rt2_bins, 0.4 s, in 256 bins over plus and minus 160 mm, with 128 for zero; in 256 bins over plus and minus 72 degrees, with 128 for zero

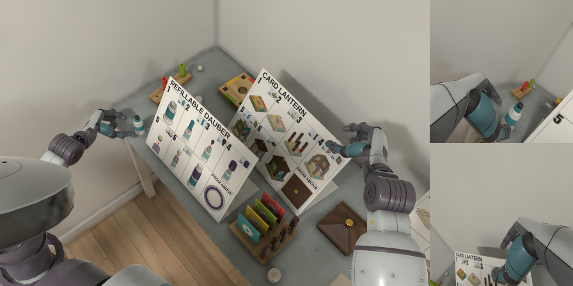R 733 -308 336, 25 77 -59, 96 -27 7, 32, tips 22 20 153, 22 89 154, 8 54 92. L 545 386 65, 64 -47 -60, -60 -80 -1, 34, tips 22 -20 153, 22 -95 154, 9 -55 92. Base. Camera 74 -327 1191, 44 29 -85, 55 -83 0

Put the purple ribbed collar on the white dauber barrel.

0 148 59 105 104 137 124 189 127 124 129 126 138 130 128 128 130 126 129 118 121 120 131 188 128 125 128 128 130 128 128 128 129 128 128 128
